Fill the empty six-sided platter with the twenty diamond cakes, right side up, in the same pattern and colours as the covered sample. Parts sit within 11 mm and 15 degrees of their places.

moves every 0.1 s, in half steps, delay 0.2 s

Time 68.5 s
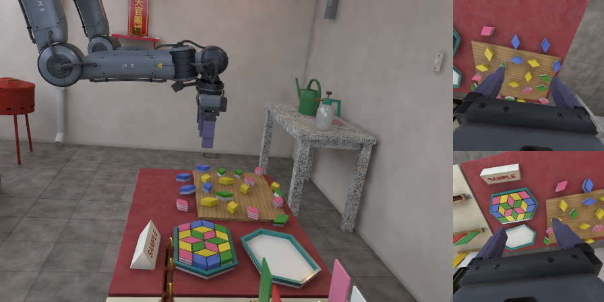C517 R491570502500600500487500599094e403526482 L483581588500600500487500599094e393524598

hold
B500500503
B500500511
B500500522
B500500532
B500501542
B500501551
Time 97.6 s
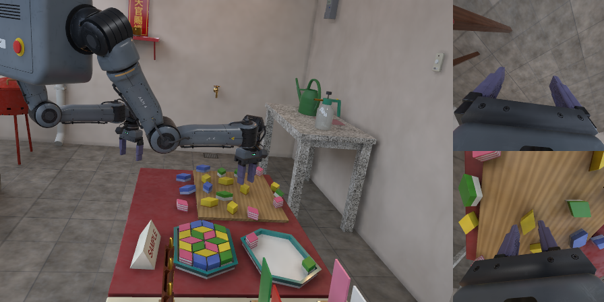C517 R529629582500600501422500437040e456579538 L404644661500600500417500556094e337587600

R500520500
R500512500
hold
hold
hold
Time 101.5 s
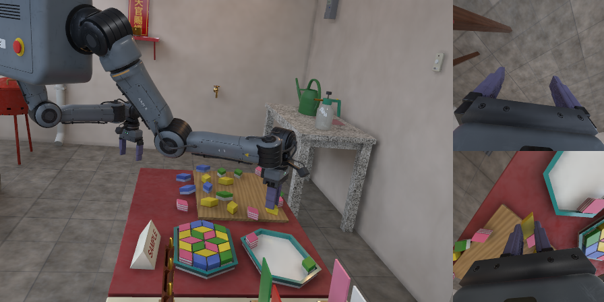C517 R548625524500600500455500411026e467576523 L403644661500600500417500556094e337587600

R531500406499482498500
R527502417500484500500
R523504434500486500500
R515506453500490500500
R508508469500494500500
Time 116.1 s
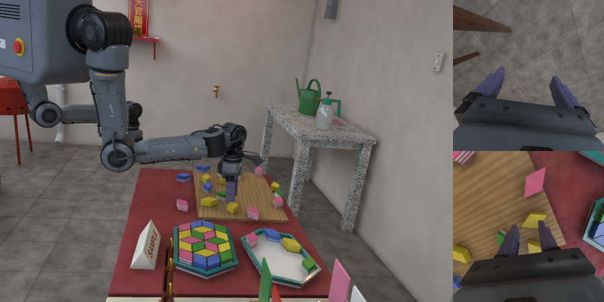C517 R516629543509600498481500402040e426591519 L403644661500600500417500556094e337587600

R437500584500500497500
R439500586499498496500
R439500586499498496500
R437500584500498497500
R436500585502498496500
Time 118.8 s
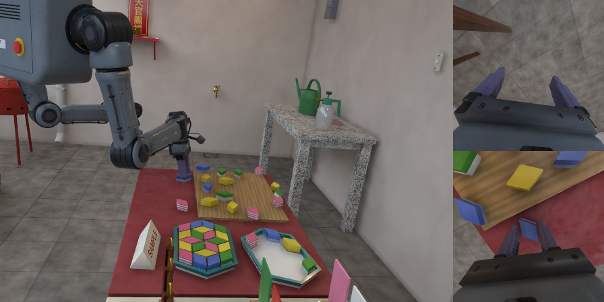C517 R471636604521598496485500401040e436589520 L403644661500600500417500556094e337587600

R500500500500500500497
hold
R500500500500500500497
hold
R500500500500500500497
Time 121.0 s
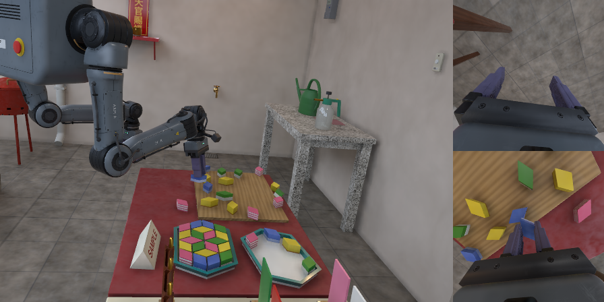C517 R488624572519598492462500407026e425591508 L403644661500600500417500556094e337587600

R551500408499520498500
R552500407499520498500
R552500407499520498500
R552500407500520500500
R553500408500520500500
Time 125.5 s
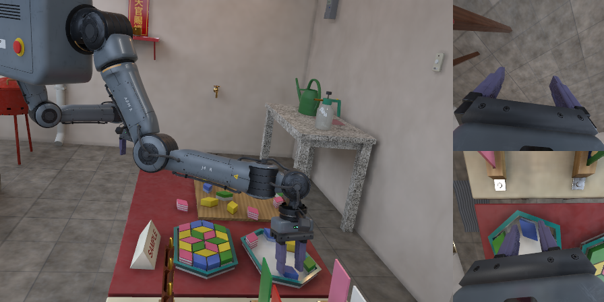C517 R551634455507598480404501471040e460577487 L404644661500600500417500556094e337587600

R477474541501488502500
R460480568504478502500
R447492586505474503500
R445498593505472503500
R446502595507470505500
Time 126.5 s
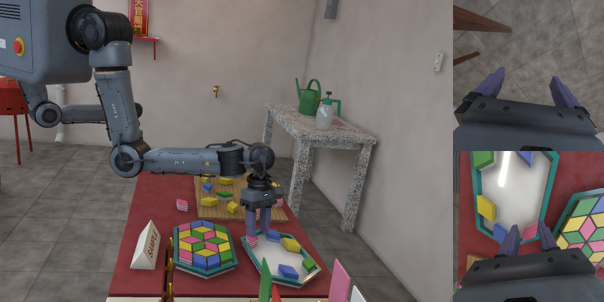C517 R531629490509599490422501437040e438589506 L404644661500600500417500556094e337587600

R444502595505470506500
R444502595505470506500
R442502593504470507500
R444502592504470507500
R447502589502472506500
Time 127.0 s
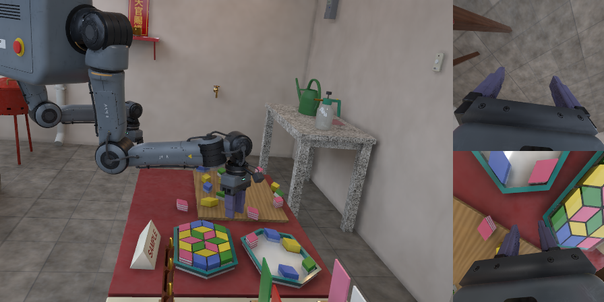C517 R516629517506600496443500418040e425591517 L403644661500600500417500556094e337587600

R449500585502474506500
R456502571502476506500
R464502557504480505500
R475500539503488503500
R485500526500492503500
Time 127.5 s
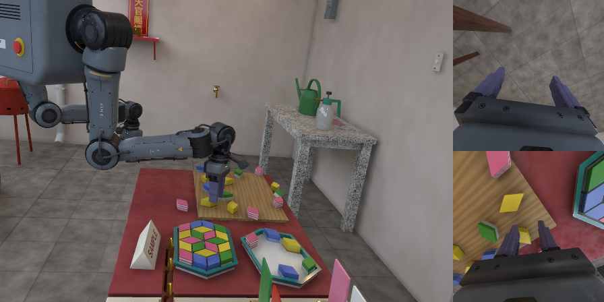C517 R502629540502600499467499406040e415590523 L403644661500600500417500556094e337587600

R493502511
hold
hold
hold
hold
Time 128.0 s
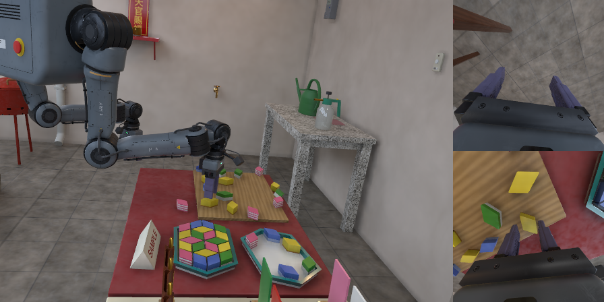C517 R498629546500600499474499403040e414590524 L404644661500600500417500556094e337587600

R500508500502500499500
R497516500
R497520500
R500518500
R502510499
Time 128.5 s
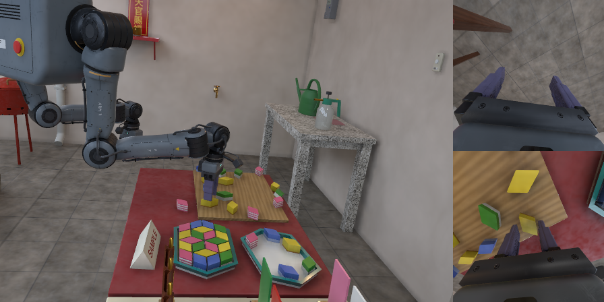C517 R497632546500600500474500403040e413590523 L403644661500600500417500556094e337587600

hold
hold
hold
R500500500500500500497
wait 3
R500500500500500500497
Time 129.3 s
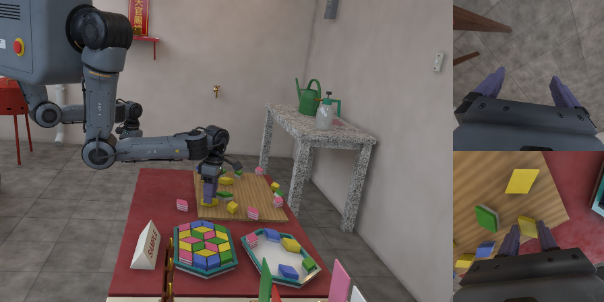C517 R497634546500600500474500403040e413590522 L404644661500600500417500556094e337587600

hold
R500500500500500500497
hold
R500500500500500500497
hold
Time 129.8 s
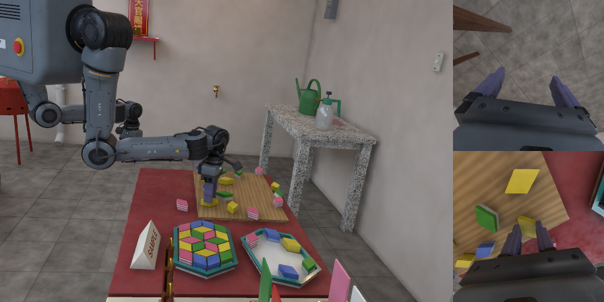C517 R497634546500600500474500403032e413590522 L404644661500600500417500556094e337587600

R500500500500500500497
hold
R500492500
R500478500
R508464488500506500497
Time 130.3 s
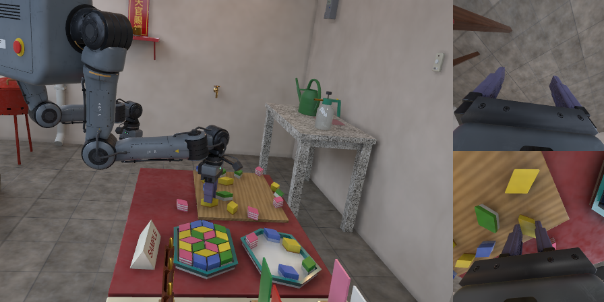C517 R497634546500600500474500403029e413590522 L404644661500600500417500556094e337587600

R523456462500516500500
R537462435500524500500
R546480415500530500500
R548494405500534500500
R549500403500536500497
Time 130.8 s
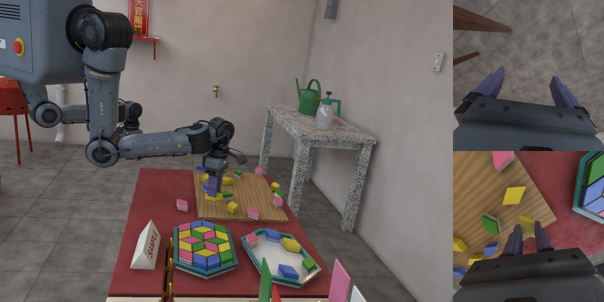C517 R502625538500600501463501407027e416590526 L403644661500600500417500556094e337587600

R551500405498536501500
R552498407497536500500
R552498404499536498500
R551500402500536500500
R551500405500534500500
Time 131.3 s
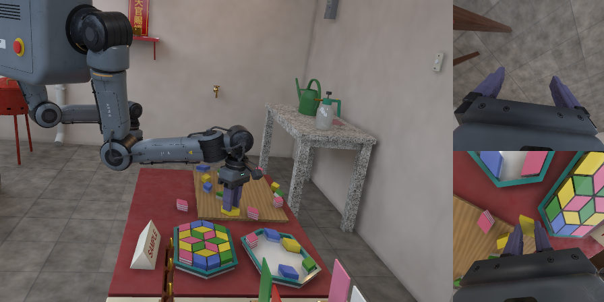C517 R514624514499600501437500422026e429590522 L403644661500600500417500556094e337587600

R551500405499534498500
R549500406497534500500
R546500409497534500500
R542502420499530498500
R536504434499524498500
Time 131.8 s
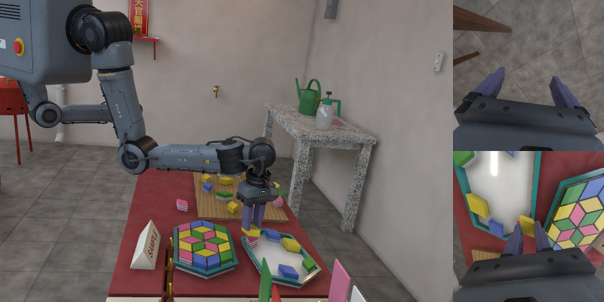C517 R529624485499600501413500451026e445587511 L403644661500600500417500556094e337587600

R524508454500518500500
R514512473500512500500
R507510486
hold
R500502500499500498500
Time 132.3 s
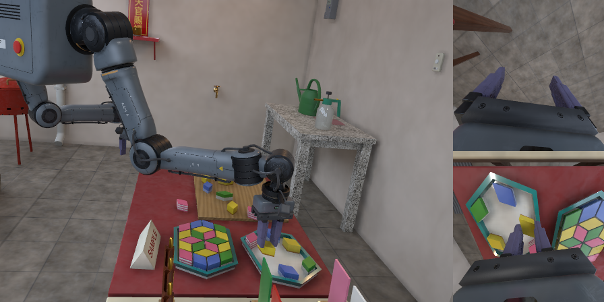C517 R538626469499600501404500470026e455583502 L404644661500600500417500556094e337587600

hold
hold
hold
R503504500
R503510500
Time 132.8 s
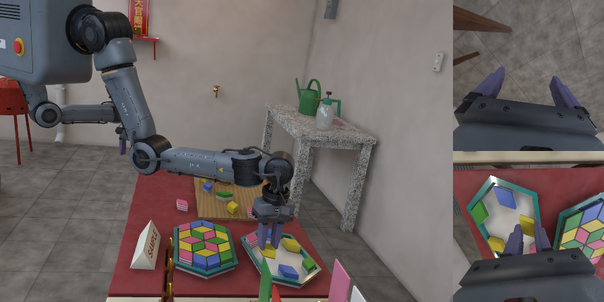C517 R538627468500600500404500471026e454583501 L403644661500600500417500556094e337587600

R502522499
R500532500
R498530501
R500522500
R500512500
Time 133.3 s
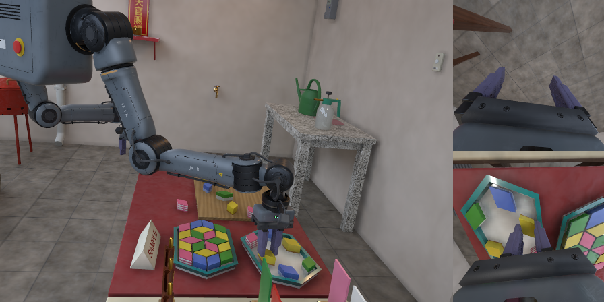C517 R538632468500600500404500471026e454583500 L403644661500600500417500556094e337587600

hold
hold
R500500500500500500514
hold
hold
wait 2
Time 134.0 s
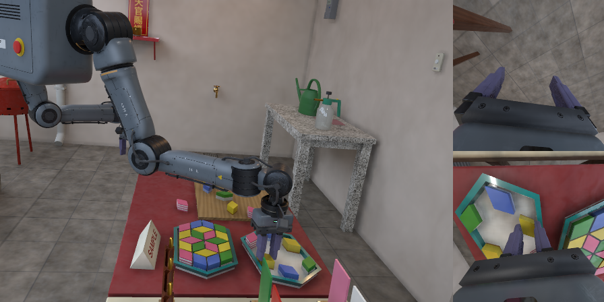C517 R538635468500600500404500471026e454583500 L403644661500600500417500556094e337587600

hold
R500498500
R500488506500498500500
R497478515500496500500
R488478542500490500500
R477484569500486500500
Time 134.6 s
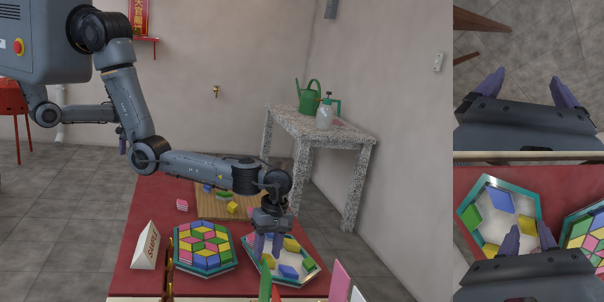C517 R538633469500600500405500470040e454583501 L403644661500600500417500556094e337587600

R470492588498482501500
R470498595498478501500
R470500598501478502500
R470500598503478500500
R470500598501478502500
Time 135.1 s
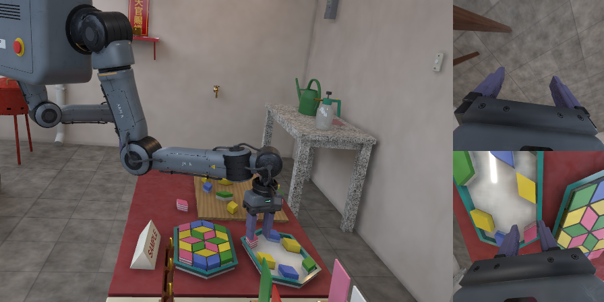C517 R532630488500600499410500456040e446587509 L403644661500600500417500556094e337587600

R470502598500480500500e464508520
R472502597500480500500e466506516
R469500597501478502500e471504519
R469500597501478502500
R470500598500478500500
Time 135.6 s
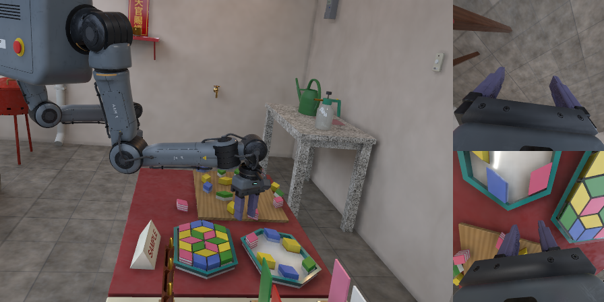C517 R525630513500600499420500441040e435590517 L404644661500600500417500556094e337587600

R470500598500478500500
R469500597501478502500
R471500593501480502500
R474500587502482499500
R478500573502484499500
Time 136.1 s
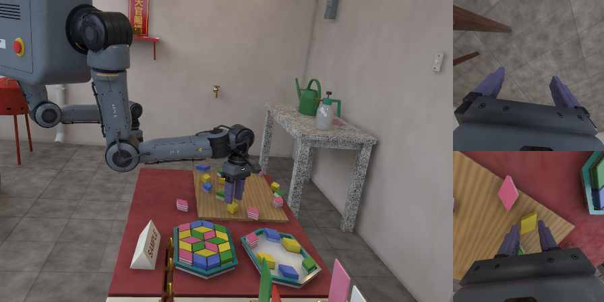C517 R516629543500600499436499423040e430590521 L403644661500600500417500556094e337587600

R482502557501486502500
R488500539501490502500
R492500525
R496500511500498500500
hold
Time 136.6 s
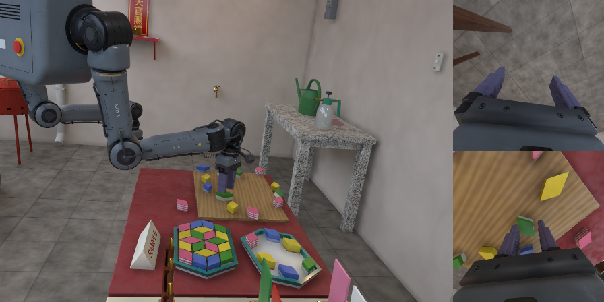C517 R511629561500600499447499415040e430590524 L404644661500600500417500556094e337587600

hold
R500508500
R500516503503498500500
R500520500
R500518500
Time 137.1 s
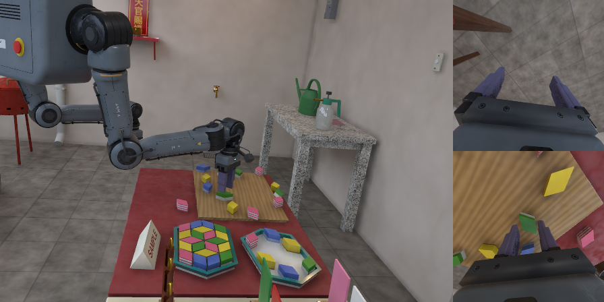C517 R510630563500600499448499415040e430590524 L404644661500600500417500556094e337587600

R500512500
R500504500
hold
hold
R500500500500500500497
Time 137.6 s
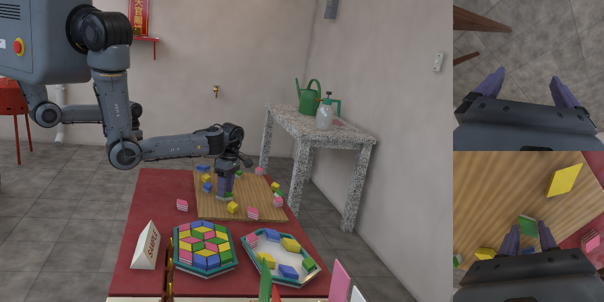C517 R510634563500600500449500414040e430590524 L404644661500600500417500556094e337587600

hold
hold
R500500500500500500497
hold
R500500500500500500497
hold
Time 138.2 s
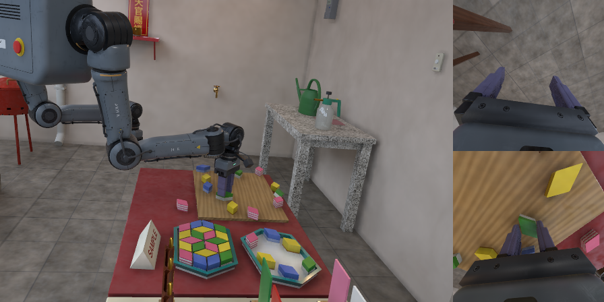C517 R510634563500600501449500414034e430590524 L404644661500600500417500556094e337587600

R500500500500500500497
hold
hold
R500492500500500500497
R500478500
R507466486500504500500
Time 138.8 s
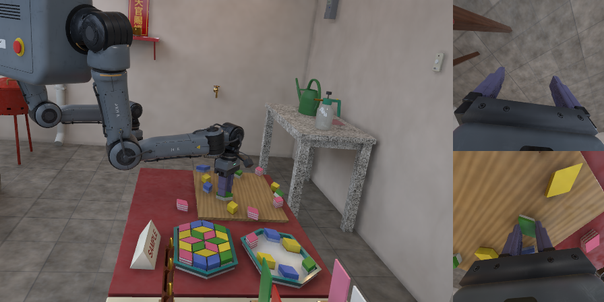C517 R510634563500600501449500414029e430590524 L404644661500600500417500556094e337587600

R517460462500510500500
R527466436500518500497
R536480415500522500500
R539492407498524501500
R541498406498526501500
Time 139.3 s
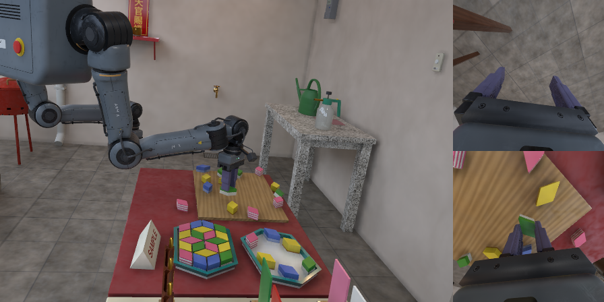C517 R513626555500600501442501418027e430590525 L404644661500600500417500556094e337587600

R542500404499528498500
R541500406499526498500
R539500404500526500497
R539498404500526500500
R541498406499526498500
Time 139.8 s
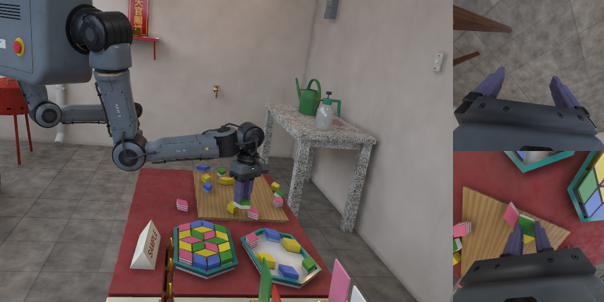C517 R524625528500600500424500435026e437589521 L403644661500600500417500556094e337587600

R542498404497526500500
R539500407498526501500
R537500411500524500500
R534502422499520498500
R527502436499516498500
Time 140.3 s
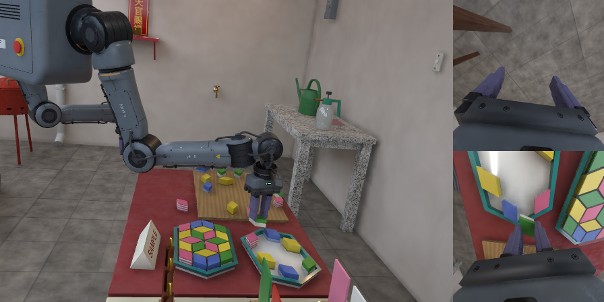C517 R535625502499600500410499456026e448586513 L403644661500600500417500556094e337587600

R518506453499512498500
R511508473500508500500
R505508488500504500500
hold
R502500499
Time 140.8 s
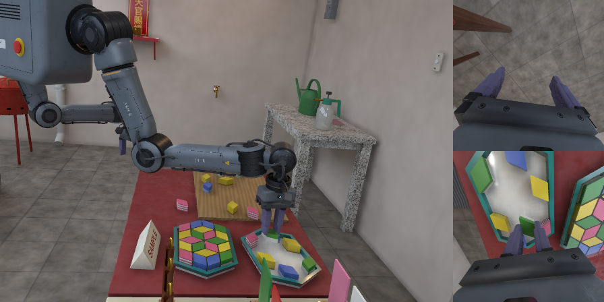C517 R542626486500600501405500470025e455583507 L404644661500600500417500556094e337587600

R500500500
hold
R500504500500502500500
R500510500
R500518500
R498530501
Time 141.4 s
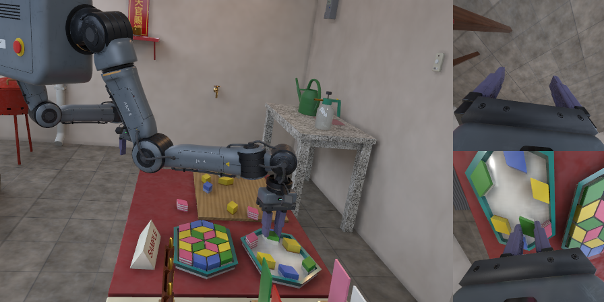C517 R542627485500600500404500471025e455583506 L404644661500600500417500556094e337587600

R498532501
R500528500
R502518499
hold
R500500500
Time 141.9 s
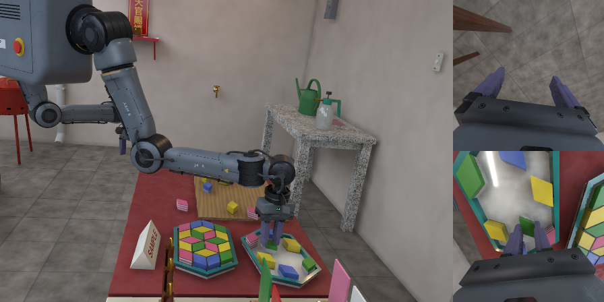C517 R542635485500600500404500471025e454583506 L403644661500600500417500556094e337587600

hold
hold
R500500500500500500515
hold
hold
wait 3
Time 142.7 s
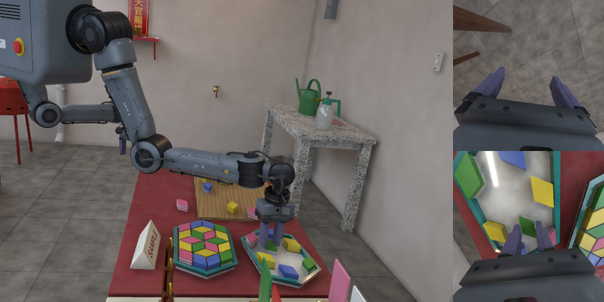C517 R542635485500600500404500471038e454584506 L404644661500600500417500556094e337587600

R500492503
R499480508
R496476529500498500500
R492478562500494500500
R487486590500492500500
